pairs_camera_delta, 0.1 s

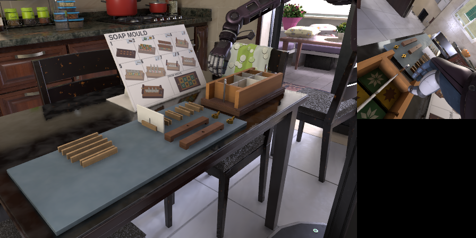R 161 -174 1042, -2 90 43, -57 34 -75, 20, tips 13 23 104, 18 55 105, 4 55 105, -10 56 102, -23 58 92. Base. Camera 1166, -1 -91 -42

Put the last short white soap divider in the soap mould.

position x=-46 y=+8 z=-30 rotation rx=-0.1 ry=-0.1 rz=+0.3 grip=+1 thumb thumb_x=+0 thumb_y=+0 thumb_z=+0 index index_x=+0 index_y=+0 index_z=+0 middle middle_x=+0 middle_y=+0 middle_z=+0 ring ring_x=+0 ring_y=+0 ring_z=+1 little little_x=+0 little_y=+0 little_z=+0 | base forward=+0 left=+0 turn_left=+0.0
